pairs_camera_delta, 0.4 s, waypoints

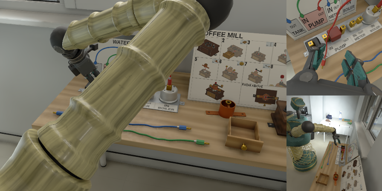R -180 -58 989, 30 51 81, 56 59 -58, 60. Camera 619, 1 -83 -55

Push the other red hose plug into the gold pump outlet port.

position x=-68 y=+10 z=+25 rotation rx=-14.5 ry=-3.3 rz=+4.2
